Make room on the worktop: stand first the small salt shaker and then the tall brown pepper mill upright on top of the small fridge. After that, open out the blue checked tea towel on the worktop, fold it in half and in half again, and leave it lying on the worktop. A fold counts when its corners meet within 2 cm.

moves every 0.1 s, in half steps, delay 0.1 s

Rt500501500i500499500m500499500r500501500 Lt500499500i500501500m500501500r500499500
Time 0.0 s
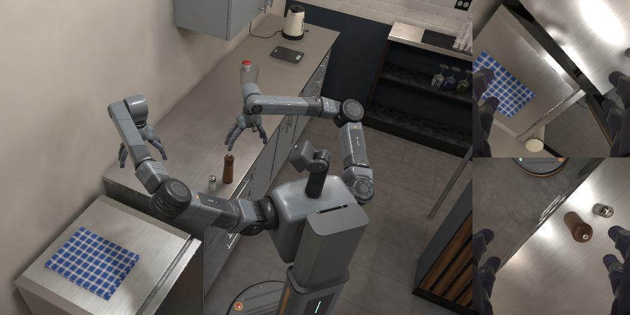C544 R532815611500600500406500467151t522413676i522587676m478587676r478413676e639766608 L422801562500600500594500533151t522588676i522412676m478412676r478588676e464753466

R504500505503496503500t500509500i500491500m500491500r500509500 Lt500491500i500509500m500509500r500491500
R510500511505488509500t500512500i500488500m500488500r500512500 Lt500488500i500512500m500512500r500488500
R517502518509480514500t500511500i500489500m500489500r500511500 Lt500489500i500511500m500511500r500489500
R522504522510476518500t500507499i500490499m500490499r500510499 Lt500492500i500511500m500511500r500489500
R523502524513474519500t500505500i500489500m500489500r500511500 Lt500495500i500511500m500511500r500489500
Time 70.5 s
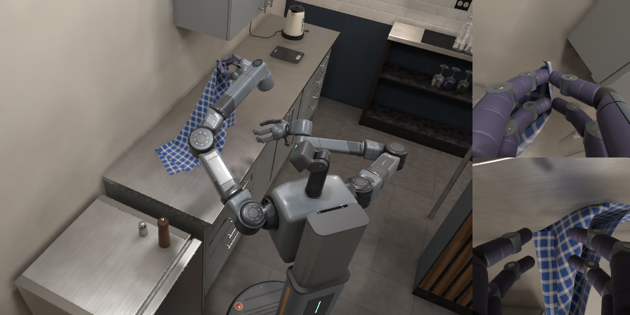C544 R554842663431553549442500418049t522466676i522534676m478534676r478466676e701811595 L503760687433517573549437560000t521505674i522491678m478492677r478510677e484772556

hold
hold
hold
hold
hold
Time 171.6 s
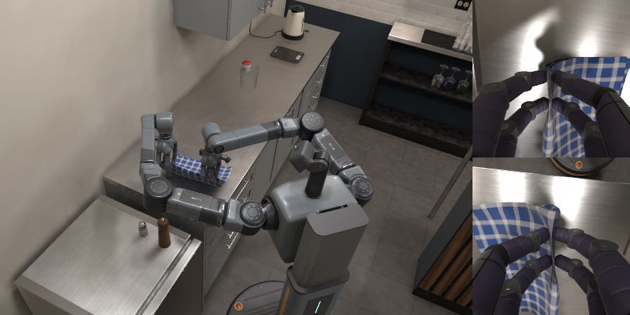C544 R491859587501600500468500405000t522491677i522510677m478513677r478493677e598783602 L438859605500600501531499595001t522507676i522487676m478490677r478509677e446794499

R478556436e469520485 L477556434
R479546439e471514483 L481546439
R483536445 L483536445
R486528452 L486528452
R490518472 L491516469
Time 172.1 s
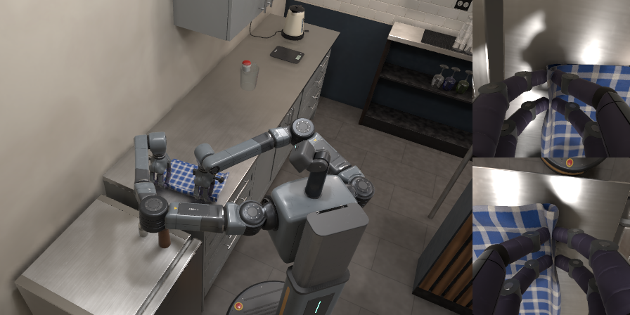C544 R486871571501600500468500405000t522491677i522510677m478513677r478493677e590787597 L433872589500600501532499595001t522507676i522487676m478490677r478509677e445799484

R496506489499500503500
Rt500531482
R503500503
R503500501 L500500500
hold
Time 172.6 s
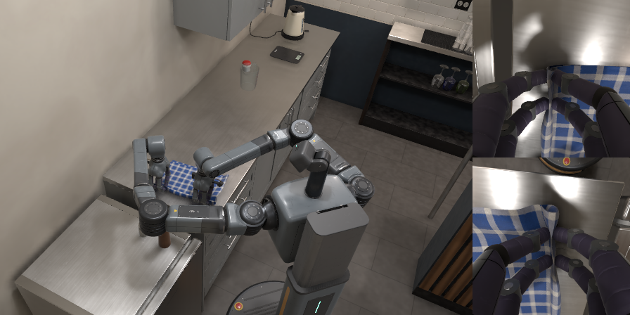C544 R485872570500600500468499405000t522491677i522510677m478513677r478493677e589788597 L432872588500600500531500595001t522507676i522487676m478490677r478509677e445800483

hold
L500502500
L500502500
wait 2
Rt500529483i500457473m500458474r500542472 Lt500471483i500539477m500541473r500459473
Rt500516490i500473484m500472485r500526484 Lt500484490i500525487m500526484r500475484
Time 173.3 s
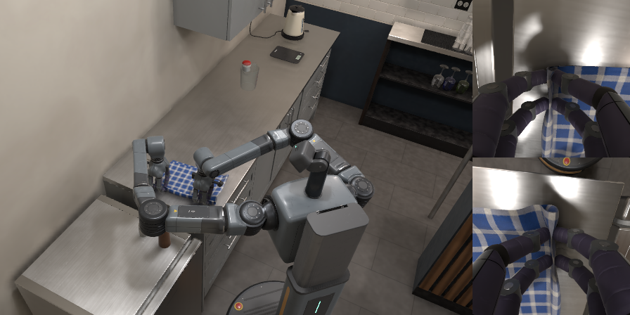C544 R485872570500600500468500405000t522491677i522510677m478513677r478493677e589788597 L432873588500600500532500595001t522507676i522487676m478490677r478509677e445800483

Rt500496497i500499495m500497495r500498495 Lt500505497i500502497m500501495r500501495
Rt500484500i500515499m500512499r500482499 Lt500517499i500488500m500486499r500516499
Rt500483501i500518500m500515500r500480500 Lt500517500i500484501m500483500r500518500
Rt500487501i500517502m500515502 Lt500514501i500485502m500484502r500516502
Rt500496500i500507501m500506501r500494500 Lt500504501i500494501m500494501r500506501
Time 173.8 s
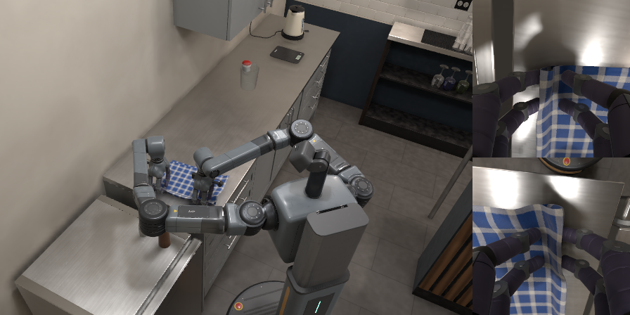C544 R485872570500600500468499405031t522474676i522525676m478525676r478475676e589788597 L432873588500600500531500595032t522526676i522475675m478475675r478525675e445800483

Ri500501500m500501500 Li500499500
Rt500501500 Li500501500r500499500
Lt500499500
Rt500501500
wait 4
L502498499
L503498501
hold
hold
hold
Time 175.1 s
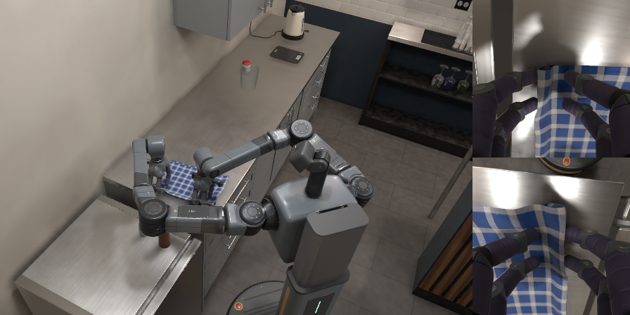C544 R485872570500600500468499405032t522474676i522526676m478526676r478474676e589788597 L432873588500600500531500595033t522526676i522474676m478474676r478526676e445800483

R500472500 L499470498
R503444501 L501440502
R510420511e516464503 L507418514
R521412524t500496500i500504500m500504500r500496500e526460508 L514410535t500504500i500496500m500496500r500504500
R538424548t500488500i500512500m500511500r500489500e543468521 L520422563t500512500i500488500m500488500r500512500
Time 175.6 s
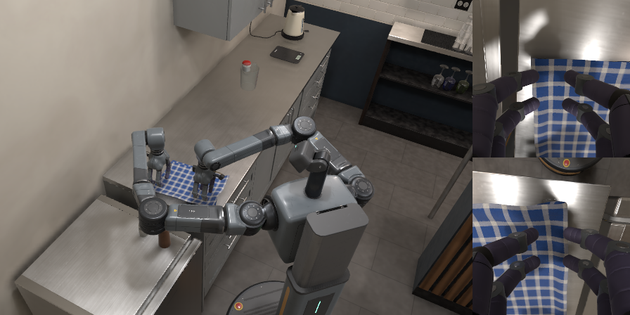C544 R487856572499600500468500405034t522474676i522527676m478527676r478473676e593781598 L433857591500600501531499595034t522527676i522473676m478473676r478527676e445797486

R553446568i500511500m500511500r500489500e560480532 L526442586m500489500r500511500
R559458579499500498500e566482532 L529458598e512462595
R561464578e565486528 L530460600
R563464578e566488526 L529458596
R563462578e565490524 L529460591
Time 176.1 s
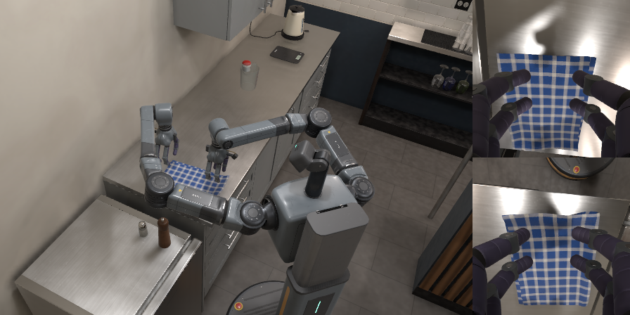C544 R503844593499600500468499405055t522463676i522537676m478537676r478462676e611776606 L441843617500600499531500595056t522538676i522462676m478463676r478537676e449787512

R562462576e562490519 L524468576
R561464578e560492515 L517478555501502502500
R560464577e557492512 L508488529
R557466573
R548472560
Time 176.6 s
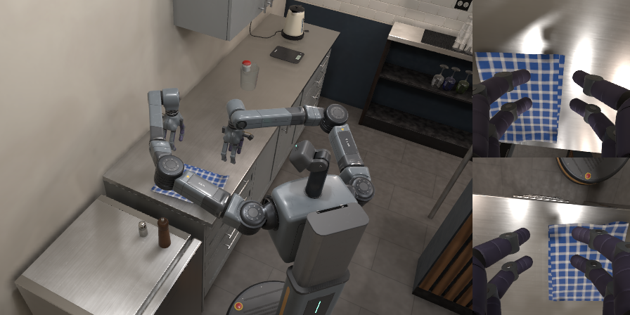C544 R520834614499600499468499405055t522463676i522537676m478538676r478462676e629774611 L445838629500600499532501595056t522538676i522462676m478462676r478537676e454784525

R534478543 L499500498
R519488523
hold
R500500500502500499500
hold
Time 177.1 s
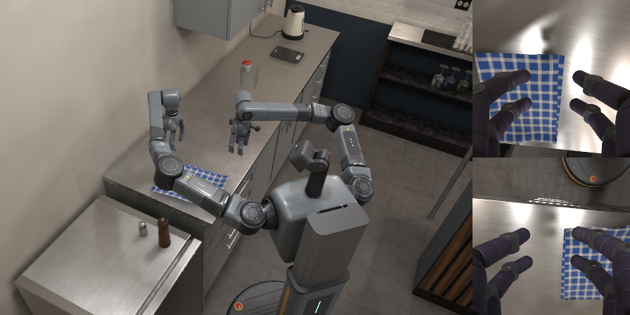C544 R525831620500600500468500405055t522462676i522537676m478538676r478462676e633774612 L444838629500600500532500595056t522538676i522462676m478462676r478537676e454784525

R499502498
R503508497501498508500
R506514498501494516500
R510520499501490527500e565518509
R513526495501488534500
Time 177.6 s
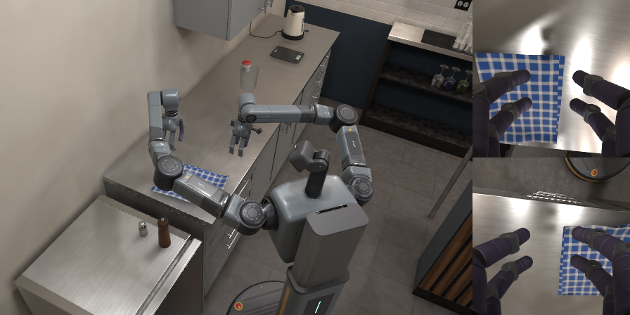C544 R525834620488599501472498404055t522462676i522537676m478538676r478462676e641777613 L444838629500600500532500595056t522538676i522462676m478462676r478537676e454784525

R515528495501488534500
R513528495501486534500
R511530496500486536500 L500500500
R511530496500486536500
R511528496501488534500
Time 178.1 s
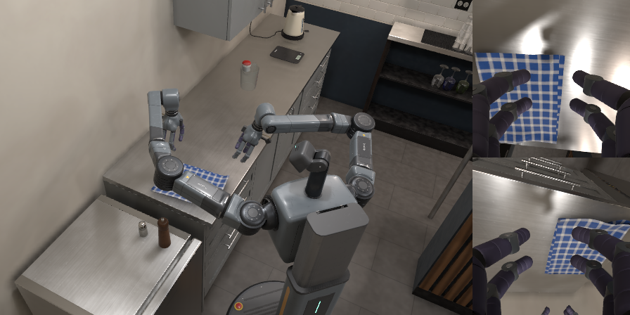C544 R527842618457590498487492401055t522462676i522537676m478538676r478462676e664790613 L444838629500600500532500595056t522538676i522462676m478462676r478537676e454784525

R511528496501488534500
R511530494502488535500
R511532496500486536500e566544475
R511532496499486534500
R511530496501488534500
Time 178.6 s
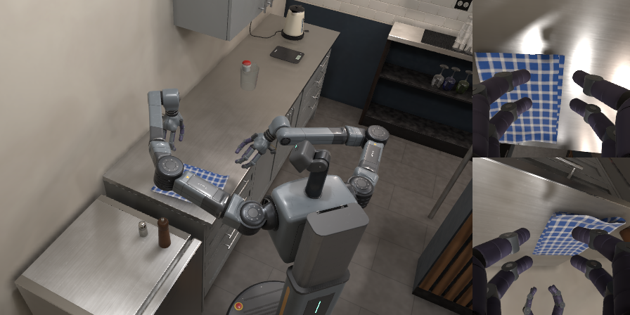C544 R529849617431572492502491400055t522462676i522537676m478538676r478462676e682802607 L445838629500600500532500595056t522538676i522462676m478462676r478537676e454784525

R511530496502488535500
R509530497502486535500
R509532497501486534500
R509532497501488534500
R509532497501488534500
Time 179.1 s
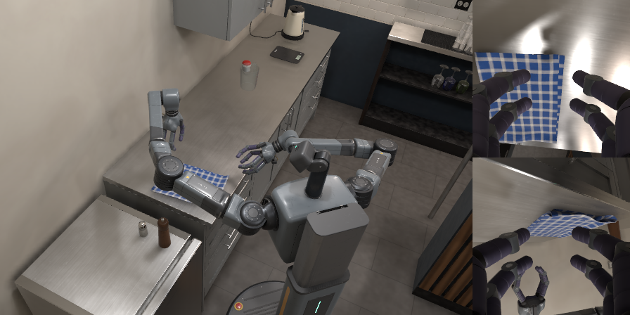C544 R531857616413547483516495401055t522462676i522538676m478538676r478462676e693814600 L445838629500600500532500595056t522538676i522462676m478462676r478537676e454784525

R508530499501488534500
R506524500501490527500
R506518498501492521500
hold
R501502497
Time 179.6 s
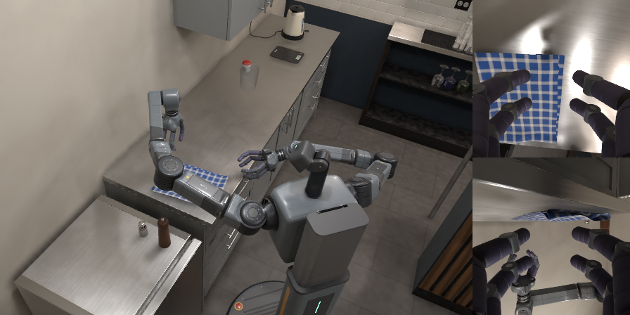C544 R533862615406527477524500403055t522462676i522538676m478538676r478462676e695827595 L445838629500600500532500595056t522538676i522462676m478462676r478537676e454784525

R499500498
hold
R497500499 L500500500500498500500t500499500m500501500
R490498495500504494500e497480510 L499504496500492500500i500501500r500499500
R478496491500510487500e488460521 L497508492500484500500
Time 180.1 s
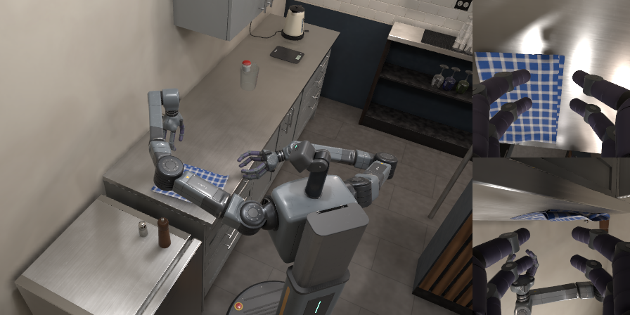C544 R532862615407529478523500403055t522462676i522537676m478538676r478462676e695826596 L444838629500600500530500595056t522537676i522462676m478463676r478537676e454784524

R473494488501512485500e484448527 L497510491500480500500
R475494488499512485500e484442527 L497510491500480500500
R476494491499512485500 L497510492500480500500
R478494491500512487500 L498508494500480500500
R476494487499510485500 L497510492500480500500
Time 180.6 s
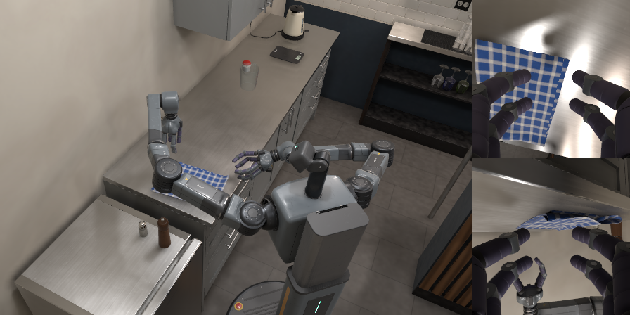C544 R525861612410541487513497401056t522462676i522538676m478538676r478462676e689812603 L444841627500600500511500599055t522537676i522463676m478463676r478537676e453785522

R474494486499512485500e472494516 L497510491500480500500
R472494486501512485500e471512514 L497510491500480500500
R468494486500514483500 L497512491500478500500
R459492487499520479500 L496516489500470500500
R452490483500522475500 L495518487500464500500
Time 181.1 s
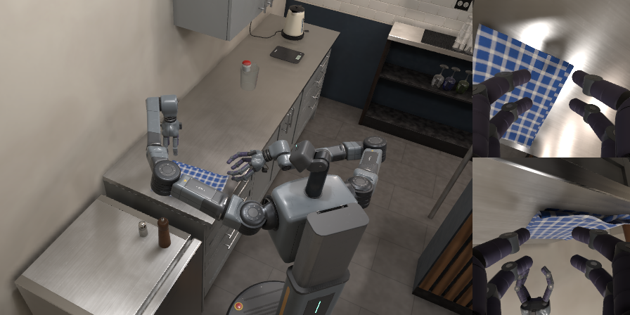C544 R516860608417556498499496400056t522462676i522538676m478538676r478462676e679814608 L443844624499600500488500599055t522537676i522463676m478463676r478537676e451786519

R449490480499522473500 L495520485500464500500
R449488480499522473500 L495520485499464498500
R451490481499522473500 L495518485499464498500
R457498481500520475500 L495518485500464500500
R469514483501516478500 L495518487500464500500
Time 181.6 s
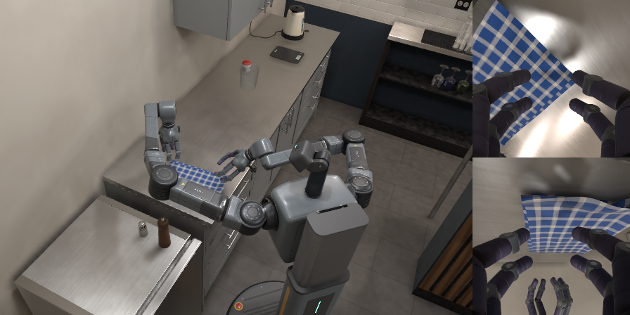C544 R503859604435575513478498402056t522462676i522538676m478538676r478462676e653811616 L441850620500600500455500589055t522537676i522463676m478463676r478537676e449789515

R485528486502510487500 L495518487500464500500
R501534491 L495518485500464500500
R514530493500502500500 L497518484500464500500
R519522493 L497516486500464500500
R519516493 L495516487500464500500
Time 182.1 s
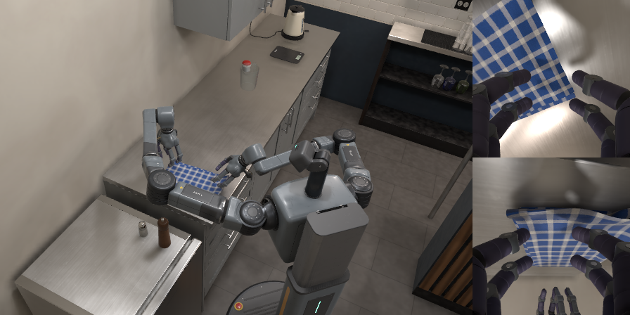C544 R504867601440578517473500404056t522462676i522538676m478538676r478462676e648813616 L440855617500600500427500568055t522537676i522463676m478463676r478537676e448791511

R517514494 L495520485500464500500
R517514494 L495520485500464500500
R517512494 L495518485500462500500
R513510495 L496530489500466500500e498502488
L499556492500476500500
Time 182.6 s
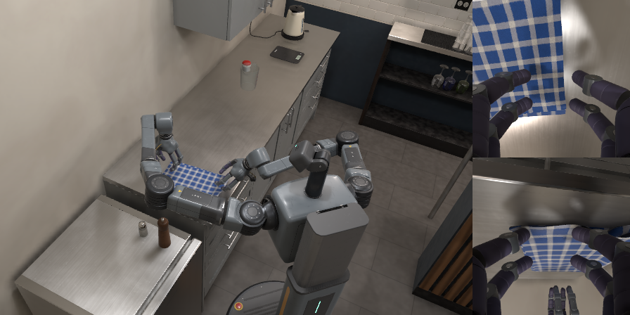C544 R508870600440578517473500404056t522462676i522538676m478538676r478462676e653815615 L438861613500600500408500539055t522537676i522463676m478463676r478537676e447792507

L498566494500486500500
L497558497500494500500
R500500500 L497536499
L502514499
hold
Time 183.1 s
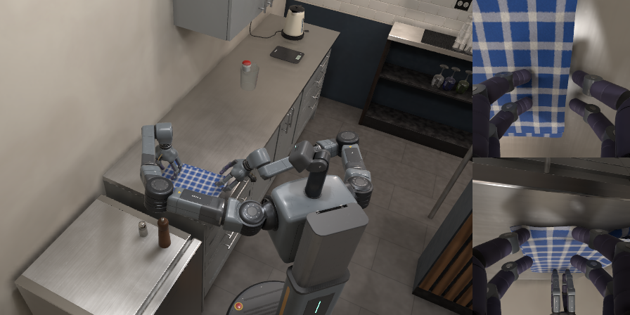C544 R508870600440578516473500404056t522462676i522538676m478538676r478462676e653815615 L438874612500600500405500533055t522537676i522463676m478463676r478537676e447796507

hold
hold
Lt500494500i500504500m500505500r500495500
hold
Lt500494500i500505500m500506500r500495500
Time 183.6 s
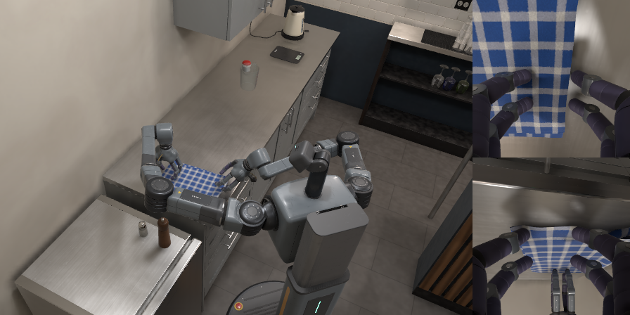C544 R508870600440578516473500404056t522462676i522538676m478538676r478462676e653815615 L438874612500600500406500533048t522532676i522466676m478466676r478533676e447796507

Lt500494500i500504500m500506500r500495500
Lt500494500i500504500m500506500r500495500
Lt500494500i500504500m500506500r500495500
Lt500494500i500504500m500506500r500495500
Lt500495500i500504500m500506500r500495500
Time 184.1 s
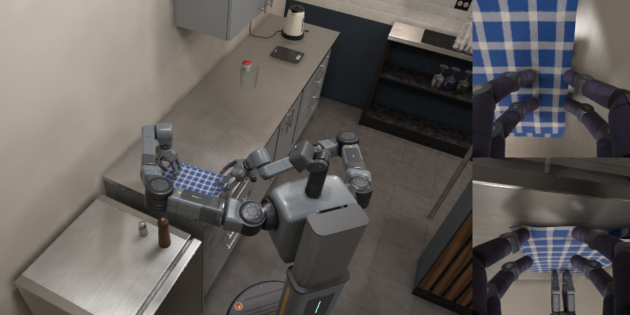C544 R508870600440578516473500404056t522462676i522538676m478538676r478462676e653815615 L438874612500600500406500533033t522523676i522472676m478475676r478526676e447796507

Lt500494500i500504500m500506500r500495500
Lt500495500i500504500m500506500r500495500
Lt500495500i500504500m500506500r500495500
Lt500494500i500504500m500506500r500495500
Lt500495500i500504500m500506500r500495500
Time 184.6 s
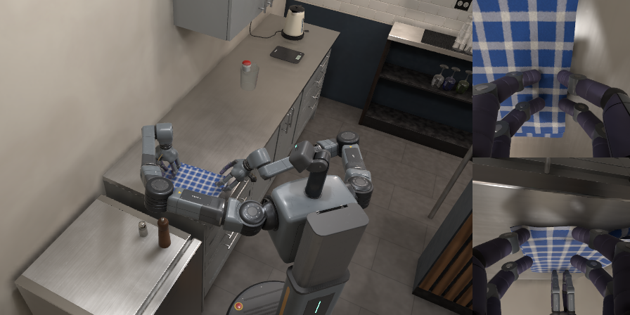C544 R508870600440578516473500404056t522462676i522538676m478538676r478462676e653815615 L438874612500600500406500533018t522515676i522477676m478484676r478519676e447796507

Lt500494500i500504500m500506500r500495500
Lt500494499i500504500m500506499r500495500
Lt500494499i500504500m500506499r500495500
Lt500495500i500504500m500505500r500495500
Lt500496500i500504500m500505500r500495500
